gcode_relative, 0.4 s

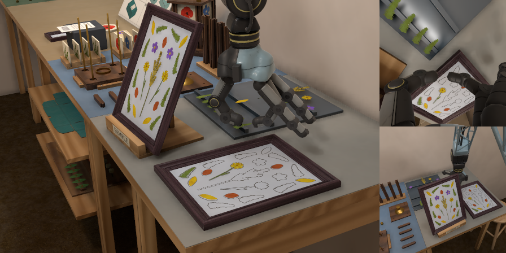R 721 -72 52, 3 -3 -100, 73 -68 4, 20, tips 0 -23 158, 30 124 157, 0 20 160, -30 122 159. Camera 252 -1013 560, 30 85 -44, 93 -36 -4

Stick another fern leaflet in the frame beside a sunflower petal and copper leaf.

G91 G1 X35.7 Y82.4 Z6.5 A-0.8 B-0.4 C-6.3 S19.8
